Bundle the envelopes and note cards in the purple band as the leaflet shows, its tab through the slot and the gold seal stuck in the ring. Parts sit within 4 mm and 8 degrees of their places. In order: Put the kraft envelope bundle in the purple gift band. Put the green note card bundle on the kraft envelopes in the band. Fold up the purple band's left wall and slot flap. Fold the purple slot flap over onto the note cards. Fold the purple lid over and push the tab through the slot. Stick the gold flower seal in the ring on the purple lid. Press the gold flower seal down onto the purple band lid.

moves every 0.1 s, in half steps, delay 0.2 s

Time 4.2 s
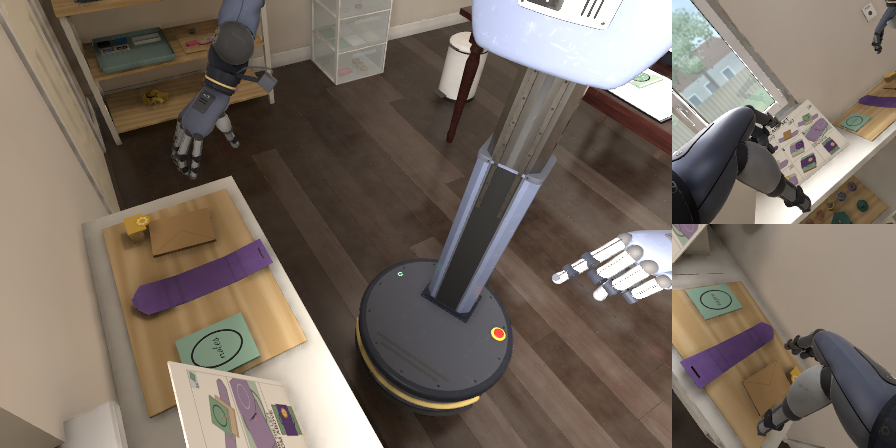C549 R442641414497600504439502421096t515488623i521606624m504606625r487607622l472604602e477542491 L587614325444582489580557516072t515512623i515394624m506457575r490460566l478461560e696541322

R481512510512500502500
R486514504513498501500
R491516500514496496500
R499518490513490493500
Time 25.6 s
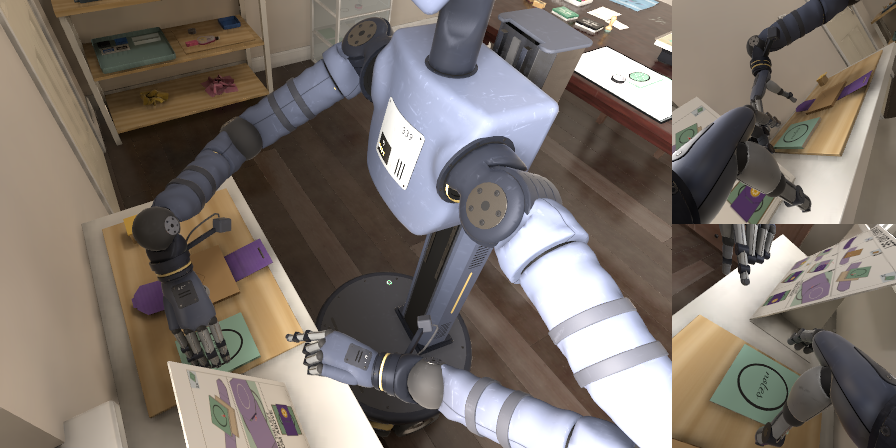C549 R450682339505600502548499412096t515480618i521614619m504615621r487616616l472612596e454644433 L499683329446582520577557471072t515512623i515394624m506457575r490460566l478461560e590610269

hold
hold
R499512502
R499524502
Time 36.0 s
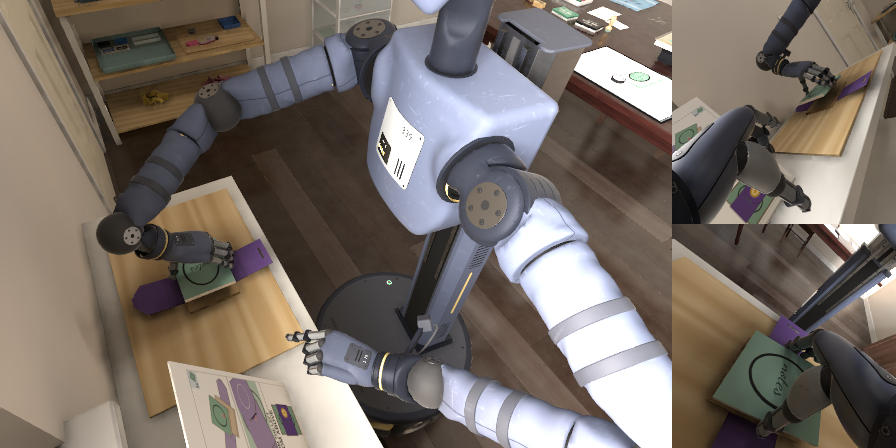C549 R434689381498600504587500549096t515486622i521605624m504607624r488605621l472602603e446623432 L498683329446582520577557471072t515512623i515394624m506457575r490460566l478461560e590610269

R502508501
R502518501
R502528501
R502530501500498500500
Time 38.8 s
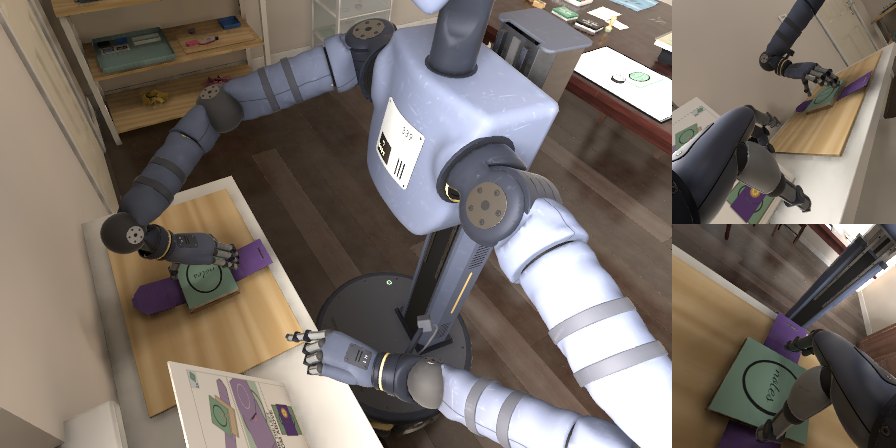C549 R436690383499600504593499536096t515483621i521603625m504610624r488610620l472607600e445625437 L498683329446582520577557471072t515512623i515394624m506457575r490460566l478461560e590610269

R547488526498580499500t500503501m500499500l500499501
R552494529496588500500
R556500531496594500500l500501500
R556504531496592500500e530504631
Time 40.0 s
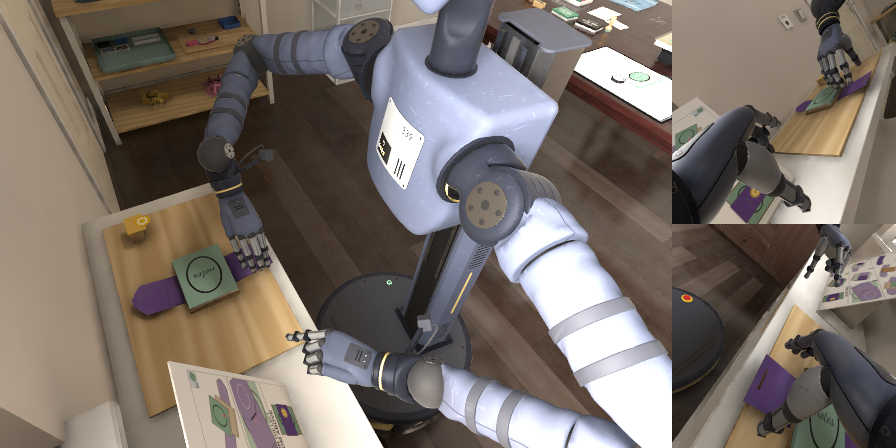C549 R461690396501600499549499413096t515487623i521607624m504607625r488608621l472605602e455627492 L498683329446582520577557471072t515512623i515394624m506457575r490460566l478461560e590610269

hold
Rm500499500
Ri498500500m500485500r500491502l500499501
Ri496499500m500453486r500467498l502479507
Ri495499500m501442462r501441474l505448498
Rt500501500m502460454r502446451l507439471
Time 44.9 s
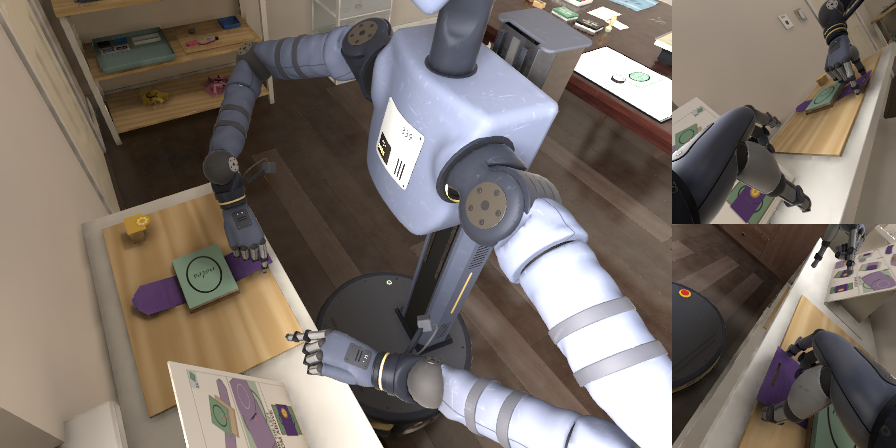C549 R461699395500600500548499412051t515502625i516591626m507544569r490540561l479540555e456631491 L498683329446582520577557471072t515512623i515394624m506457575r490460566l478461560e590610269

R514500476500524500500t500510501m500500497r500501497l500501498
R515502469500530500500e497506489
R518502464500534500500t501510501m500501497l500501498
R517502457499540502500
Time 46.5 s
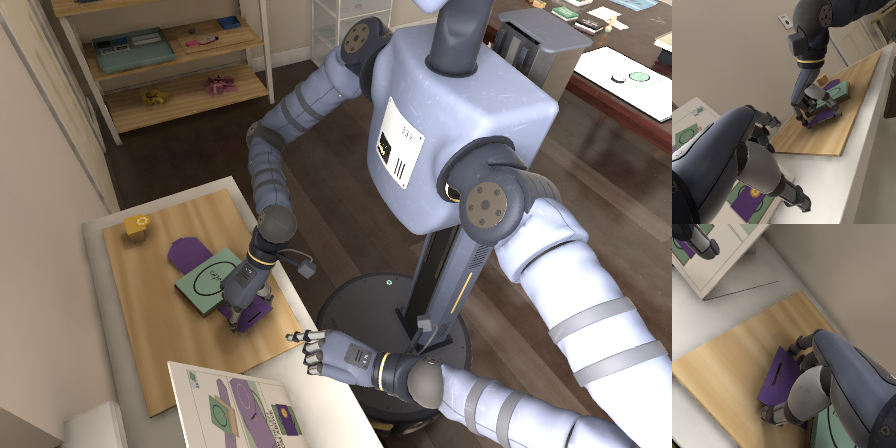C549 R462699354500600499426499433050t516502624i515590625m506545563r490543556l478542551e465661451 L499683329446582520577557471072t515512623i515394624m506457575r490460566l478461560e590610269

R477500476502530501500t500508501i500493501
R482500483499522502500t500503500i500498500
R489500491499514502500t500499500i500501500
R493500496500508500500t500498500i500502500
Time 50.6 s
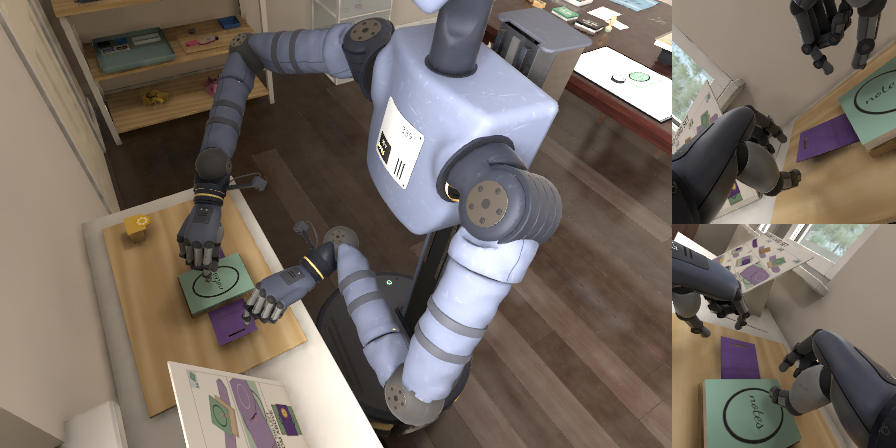C549 R442681372499590456495456410012t515528624i516566626m506544574r490540566l479539560e452621489 L470691350459581458568558545025t515482625i515426625m506457575r490460567l479461560e539671308

R495504513494486499500e531564518 L499500502
R489506519489478499500e541578516
R485510523487472499500
R485512523485470498500
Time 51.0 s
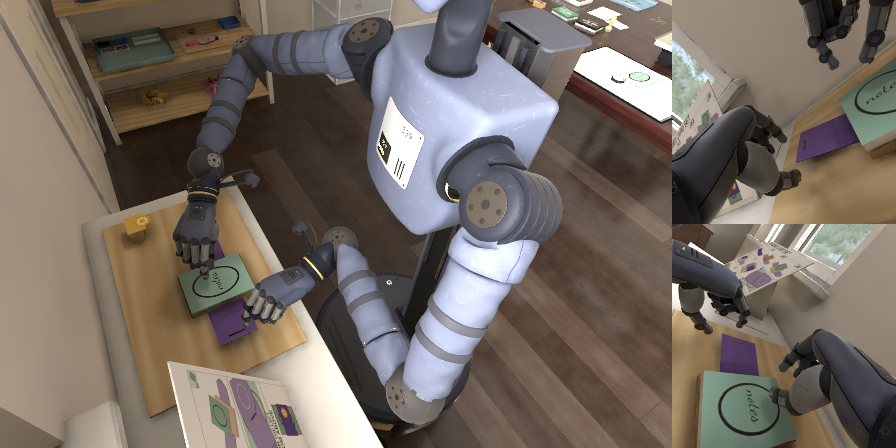C549 R440682375502588453503453412012t515528624i516566626m506544574r490540566l479539560e458633492 L469691350459580457567558545025t515482625i515426625m506457575r490460567l479461560e540671309

R483516523481468496500
R482520524481468496500
R486518522484474496500
R489514515489480496500
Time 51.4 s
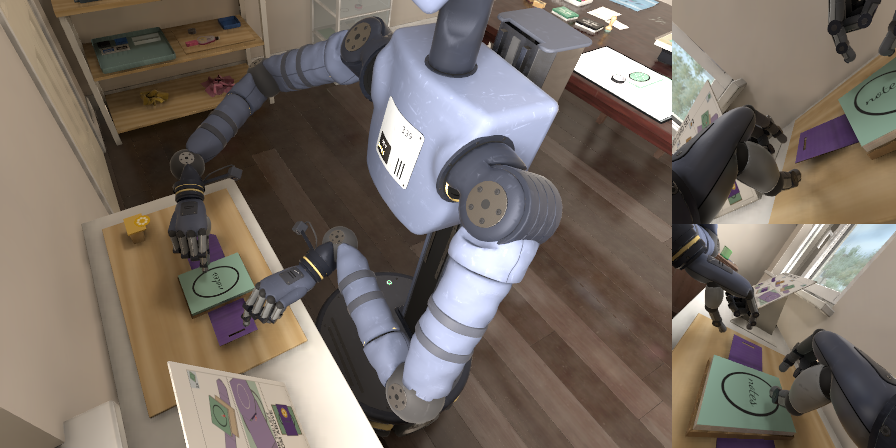C549 R437685380516582444521442421012t515528624i516566626m506544574r490540566l479539560e462644489 L469691350459580457567558545025t515482625i515426625m506457575r490460567l479461560e540671309

R495510509494488499500
R498504503498494499500
hold
R500500500500500500500
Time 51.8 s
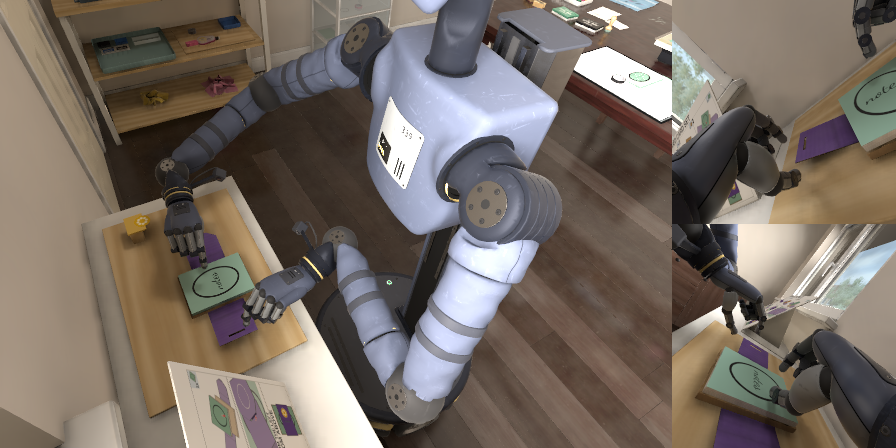C549 R435687383525577441530436429012t515528624i516566626m506544574r490540566l479539560e462647485 L469691350459580457568558545025t515482625i515426625m506457575r490460567l479461560e540671309

R500500500
hold
R500500500
R500506500 L497504496e510504503
R501512498 L494510494e516508504
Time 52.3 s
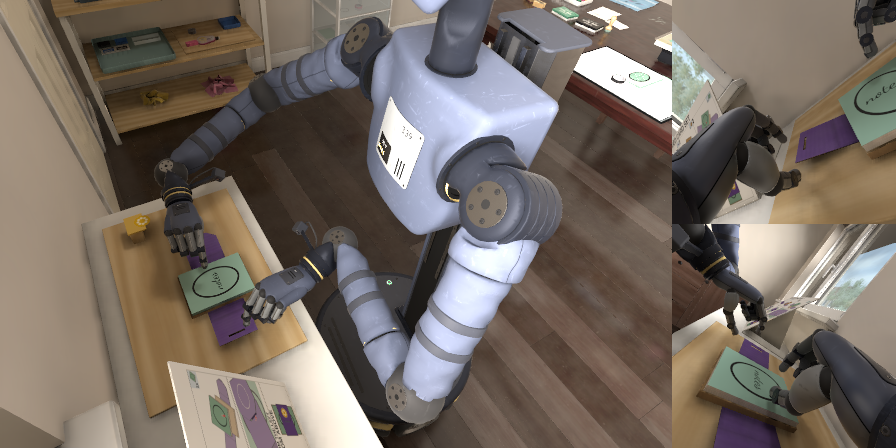C549 R435687383525577441530436430012t515528624i516566626m506544574r490540566l479539560e462647484 L469691350459580457567558545025t515482625i515426625m506457575r490460567l479461560e540671309

R501516498 L490516490e515506502
R501518498 L486514488e513504501
R501516498 L484512489e512506502
R501510498 L484506491e509506505
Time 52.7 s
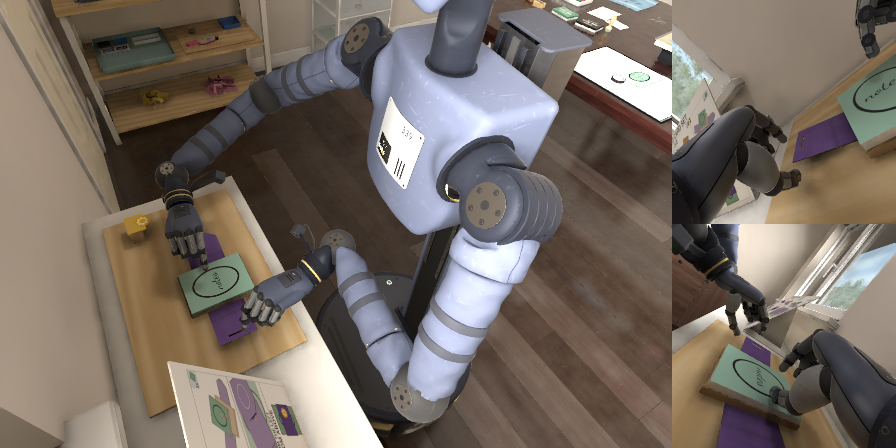C549 R435690383525577441530436429012t515528624i516566626m506544574r490540566l479539560e462649483 L467694349459580457568558545025t515482625i515426625m506457575r490460567l479461560e543672309

R500506500 L483500493e506504506
L481496494e502502505
Rt499497501 L480486496e493500505
L480476498
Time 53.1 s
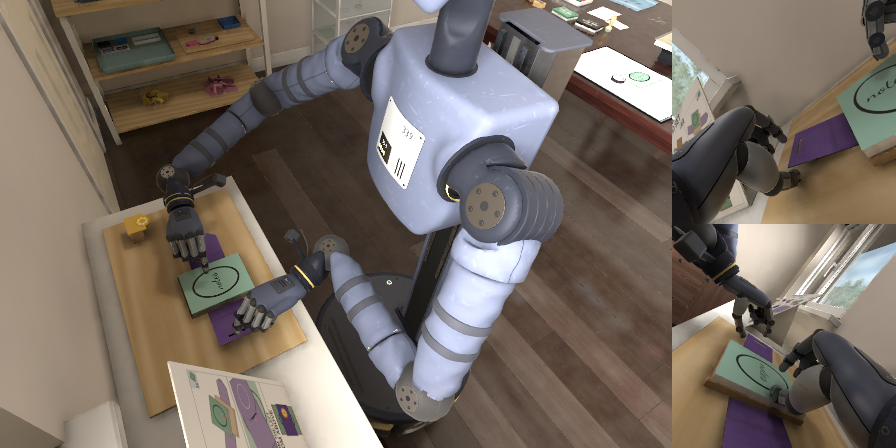C549 R435691382525577441530436430010t515530624i516566626m506544574r490540566l479539560e462649483 L464694347459581457568558545025t515481625i515426625m506457575r490460567l479461560e544673311

Rt499495502 L481468505
R500504500 L482464513502500501500
Rt499494501 L481464517505500503500e487508523
L481468522507500504500e496514532
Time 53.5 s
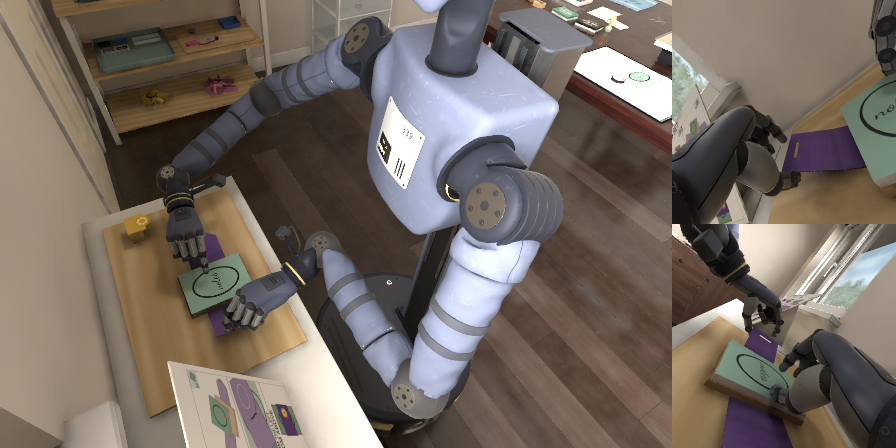C549 R435691382525577441530436430009t515531624i516566626m506544574r490540566l479539560e462649483 L460689347459581457568558545026t515482625i515426625m506457575r490460567l479461560e540673312

Rt499492501 L483472527509500505500
L481476530510500506500t501498499
Rt499492501 L480482532510500506500
Rt499491501 L481490535512498507500t501498500
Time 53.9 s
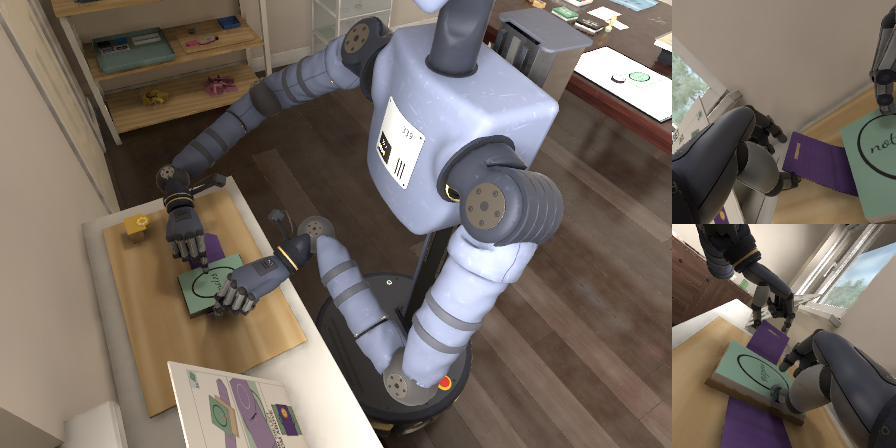C549 R435691382525576441530436430010t515530624i516566626m506544574r490540566l479539560e462649483 L456682353457582462566558549026t515482625i515426625m506457575r490460567l479461560e538675319

L480496537516498509500
L480502537517496510500
Rt499491502 L482512533517494510500t501500500
Rt500490502 L483522530518494508500
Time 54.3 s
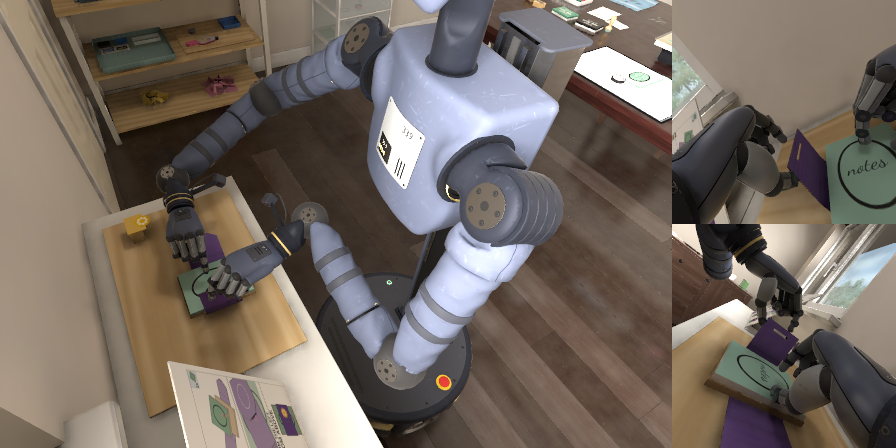C549 R435691382525576441530436430010t515530624i516566626m506544574r490540566l479539560e462649483 L451680361452583470562556555024t515480624i515426625m506457575r490460567l479461560e535677327

L487528523520494509500e503506520
L491532516518494508500
R499504502t499490502 L496534507515494506500
R500502504t499489502 L500528500510496506500t500501500
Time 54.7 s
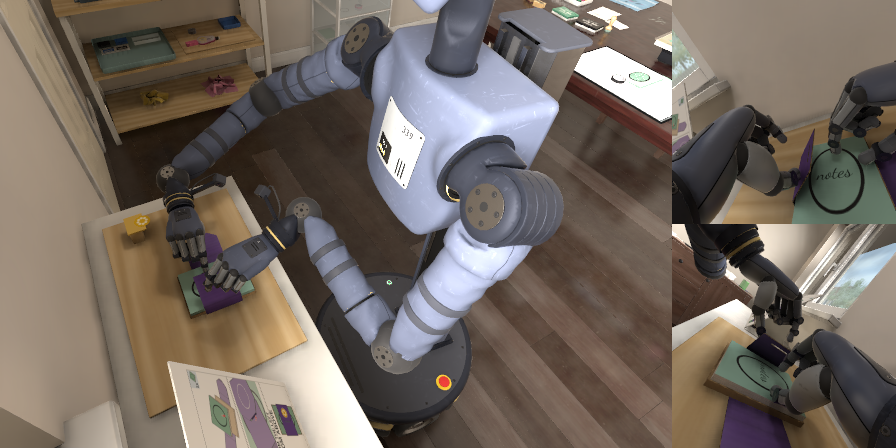C549 R435691382525576441530435430011t515529624i516566626m506544574r490540566l479539560e462649483 L448685367448583479555551566024t515480624i515426625m506457575r490460567l479461560e536678332

R497494510i499501500 L502518497505498503500t500502500
R494490519t500498500i500499500 L502508497502500501500
R490486534500502500500t501507498i501494499m500500499r500500499l500500499 L500506496t499503501
R483486550498502499500t501515497i501490498m500500497r500500497l500500497e507482533 L500504496
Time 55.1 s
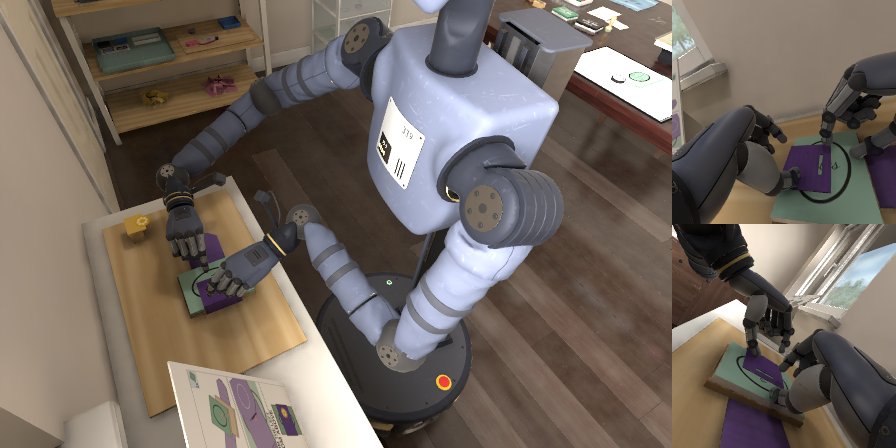C549 R435690384525577441530436429015t514524625i515566625m506544574r490540566l479539560e462648484 L448690367446582484552548571023t516479624i515426625m506457575r490460567l479461560e538679332

R474490570498502499500t501514497i501490497m500500497l501500497e509480537 Lt498504501
R465498583498504499500t500497501i499503501m500500501r500500501l500500501e516494532 Lt498505500
R461510586497504498500t500494502i499506502l500500502e518504521 Lt497505500
R464520576497504498500
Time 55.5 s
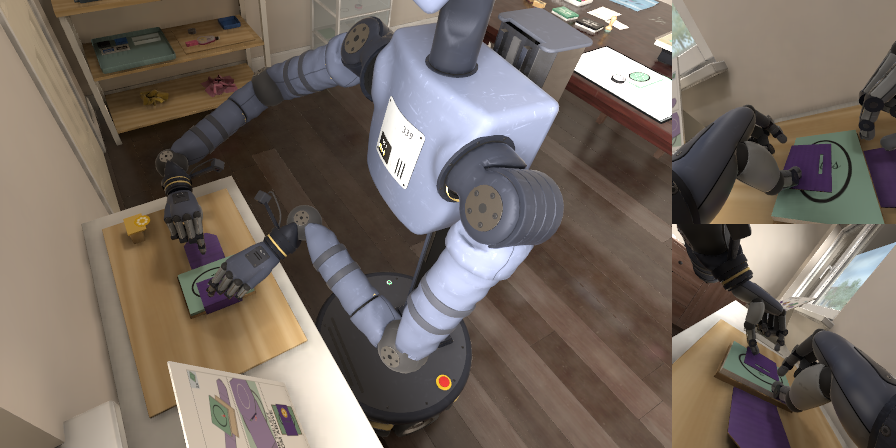C549 R431688396524576440528435429000t516538623i517556623m506544572r490540564l479539557e465645492 L448690367446582484552548571023t517479624i515426625m506457575r490460567l479461560e538679332

R472526555m500500501 Lt497506501
R482530533500502500500 Lt496506501
R489524515e505518487
R495516504
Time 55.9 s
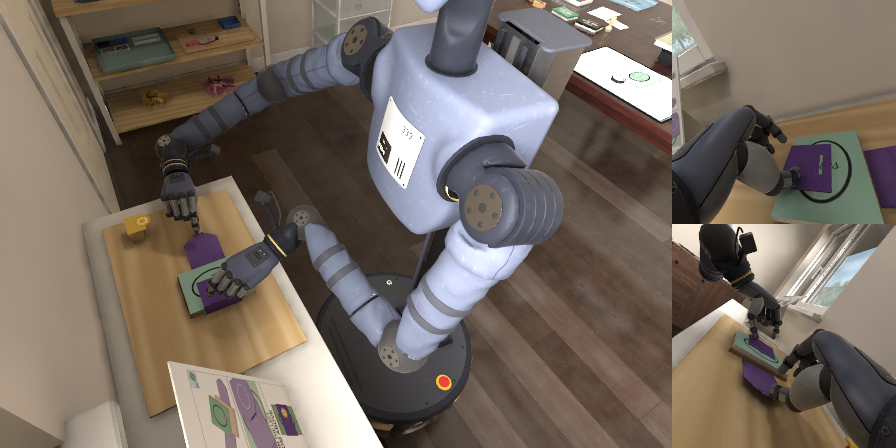C549 R424692411523574437526433430007t515531625i516562625m506544574r490540566l479539559e466647492 L448690367446582484552548571023t516480624i515426625m506457575r490460567l479461560e538679332

R500508500 Lt496507500
R500502500500500500500
Lt495507500
hold
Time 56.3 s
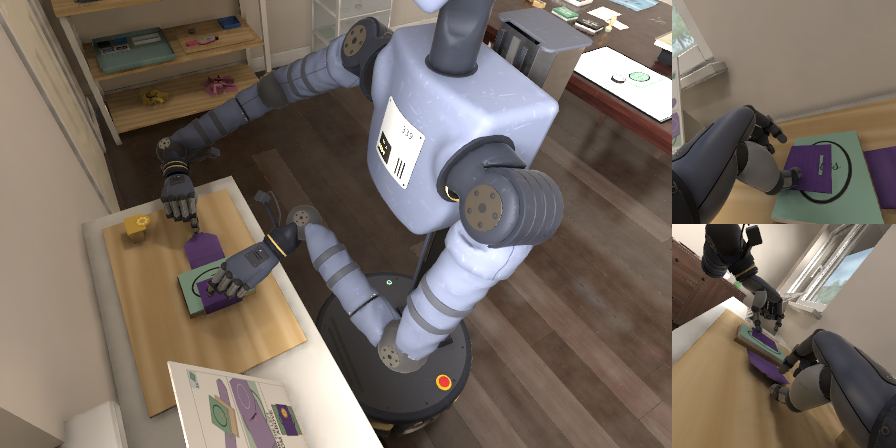C549 R423695412523574437526433430007t515531625i516562625m506544574r490540566l479539559e467649491 L448690367446582484552548571024t516480624i515426625m506457575r490460567l479461560e538679332

R499500497 Lt495508500
R501504494
R506506490500502500500
R509506484 Lt495508501
R511502481500502500500 Lt494508501
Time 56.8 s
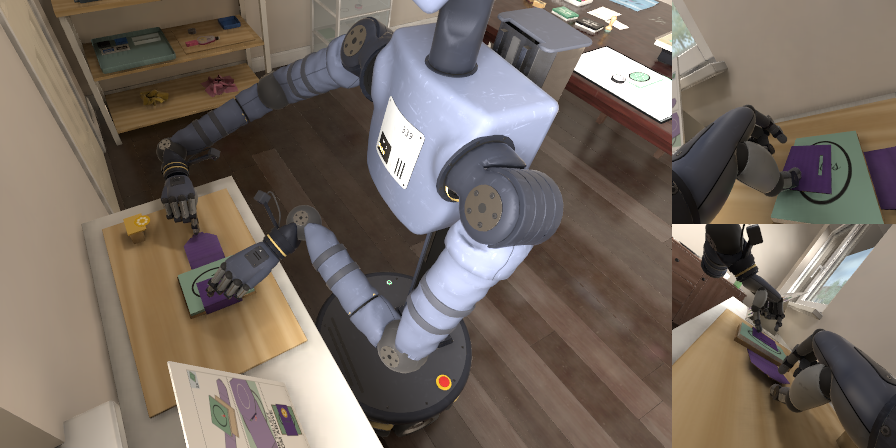C549 R423696411522574437525433430007t515531625i516562625m506544574r490540566l479539559e467650491 L448690367445582484552548571024t516480624i515426625m506457575r490460567l479461560e538679332

R510492478
R510480478
R510468478 Lt494509500
R514458476
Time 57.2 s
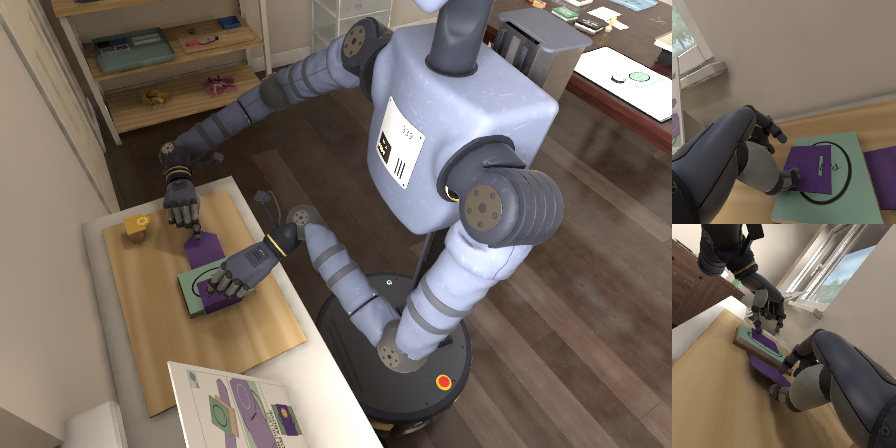C549 R425694407522574437525433430007t515531625i516562625m506544574r490540566l479539559e468650491 L448689367445582484552548571024t515480625i515426625m506457575r490460567l479461560e538679332

R516452468
R519456462
R518464464500502500500
R512478475504502500500e494488506 Lt494510500
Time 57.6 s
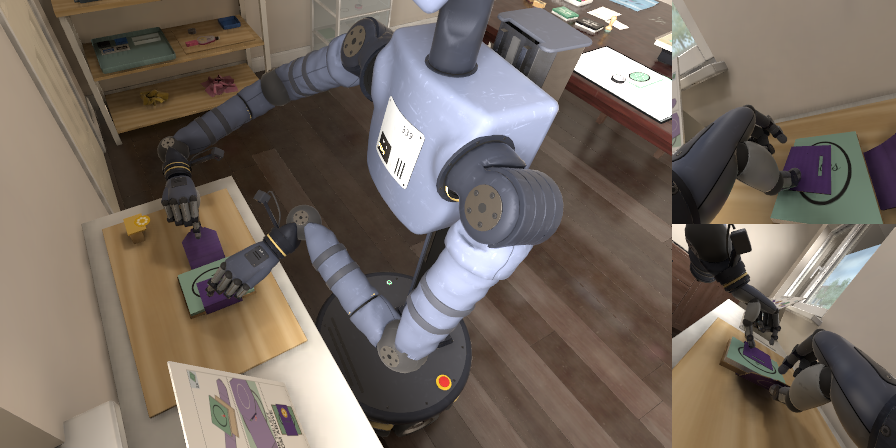C549 R429685400522575437525433430007t515531625i516562625m506544574r490540566l479539559e468648494 L448689367445582484552548571024t515480625i515426625m506457575r490460567l479461560e538679332

R500500500508500502500t500501499e493486505
R488518521511500504500e494488506
R482534531515500506500e495490504
R482542533521500507500
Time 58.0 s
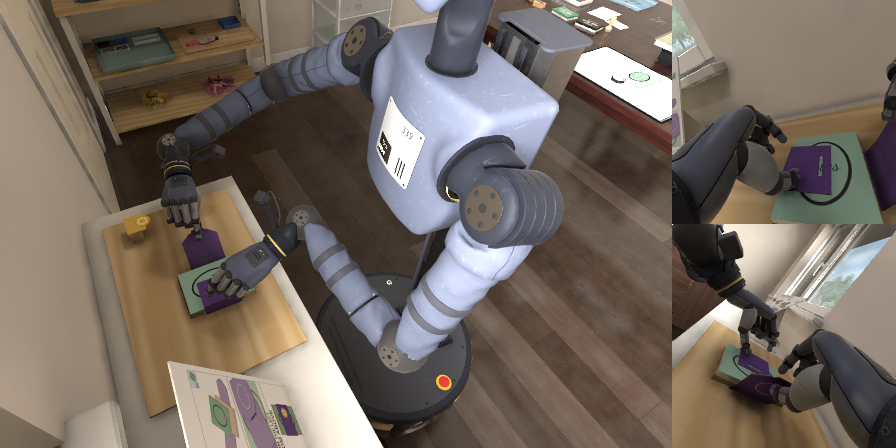C549 R429684399520578441525438426007t515531624i516562625m506544574r490540566l479539559e467645495 L448689367445582484552548571024t515481625i515426625m506457575r490460567l479461560e538679332

R485546526525500509500
R491546516531500510500
R494538506534500512500
R496524500538500514500 Lt494510499
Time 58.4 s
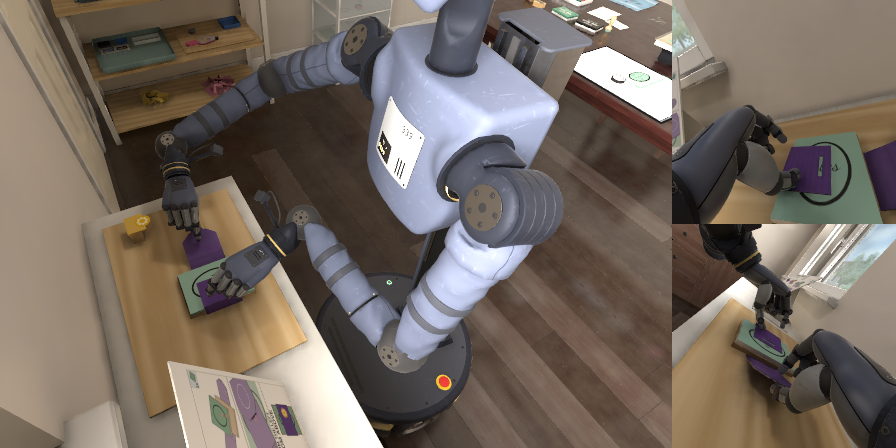C549 R426694406515589457529454416007t515532624i516562625m506544574r490540566l479539559e466643495 L448689367445582484552548571024t515481625i515426625m506457575r490460567l479461560e538679332

R499514497541500513500
R501508494541500513500
R503508495537500512500t500499501 Lt495510500
R502508497531500510500t500505499i500494499m500500499e478478486
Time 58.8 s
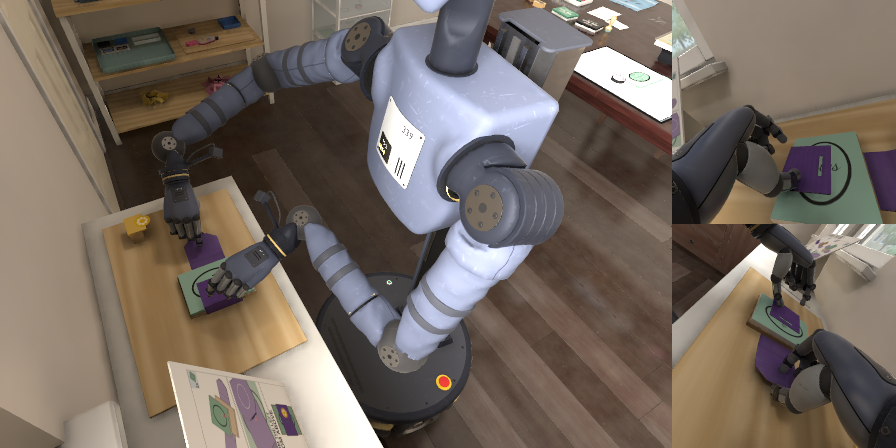C549 R425698406505599484532483407010t515529624i515564626m506544574r490540566l479539559e461638494 L448689367445582484552548571025t514481624i515426625m506457575r490460567l479461560e538679332

R499506497519500506500t501510497i501490497m500500497r500500497l500500498e485484489
R499504497510500503500t501509497i501491497l501500497 Lt495510501
R501504498t501506499i501495499m500500497r500500497
Rt500503500i500499500m500500497r500500497l501501498 Lt496509501
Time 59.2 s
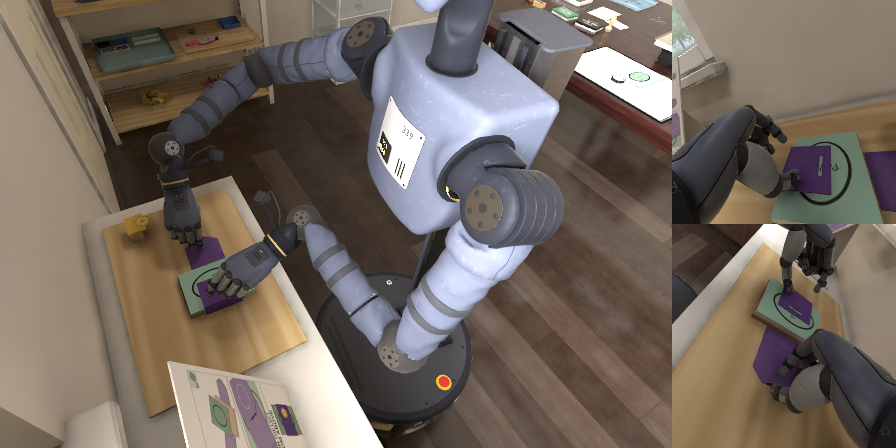C549 R425699406500600500533500405000t516535623i516556623m506544572r490540564l479539557e458634491 L448689367445582484552548571025t514482624i515426625m506457575r490460567l479461560e538679332

Rm500500497r500500497l500500498
Rt500503499m500500497r500500497l500500498
Rt500502500m500500497r500501498l500501498
Rt500501500i500502501
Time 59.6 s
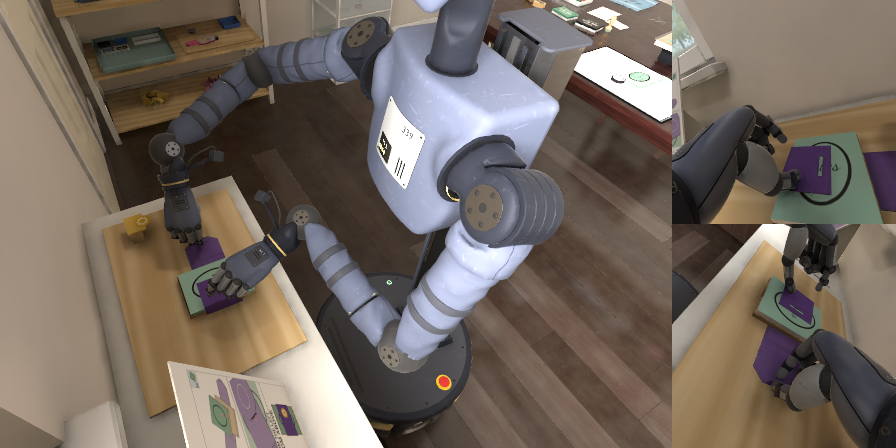C549 R425699406500600500533500405000t515536623i517554623m506544568r490540560l479539555e458635491 L448689367445582484552548571025t514481624i515426625m506457575r490460567l479461560e538679332

Rt500499500i500503501m499500500l500501500
Rt500499500m500500502r499500501l500500501 Lt497509500
Rt500498501i499503502r500500502l500499502
Ri499503502m500500503r500500503l500499502
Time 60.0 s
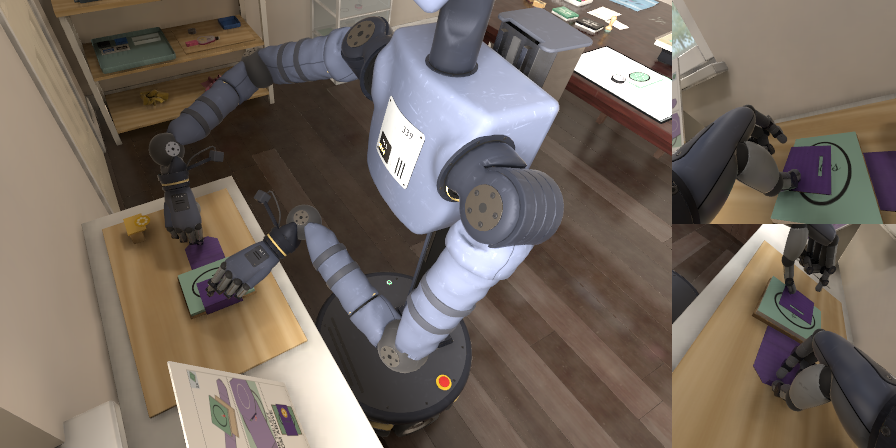C549 R426699406500600500533500405000t515536623i517555623m506544567r490541559l479541554e458635491 L448689367445582484552548571025t514481624i515426625m506457575r490460567l479461560e538679332

Rl501499502
Rt500501500i499503501m500500502r500500502l501500502 Lt497509501
hold
Rm500500501r500500501l500500501
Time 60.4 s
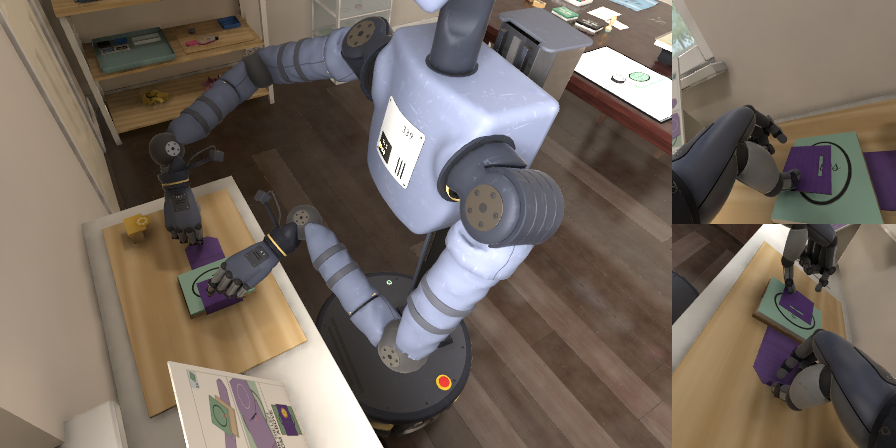C549 R426698406500600500533500405000t515535624i517554624m506544570r490541563l479540557e458634491 L448689367445582484552548571025t515481624i515426625m506457575r490460567l479461560e538679332

Rm500500501
Rr500500501
Rt500499500i499504501m500500501l500500501
R497504501498500499500t500497500i499507501m500500502r500500501
R496502503t500494500i499510501r500500502l500500501 Lt498509500
